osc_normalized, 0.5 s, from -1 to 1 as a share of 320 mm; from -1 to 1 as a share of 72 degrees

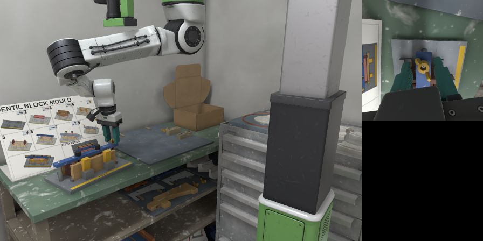R 660 64 108, 4 -12 -99, -97 -24 -1, 36. Base. Camera -296 795 515, 60 -75 -27, -78 -62 0

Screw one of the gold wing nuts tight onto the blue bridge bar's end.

[0.011, 0.063, 0.032, 0.094, 0.037, -0.001, 0.24, 0.000, 0.000, 0.000]
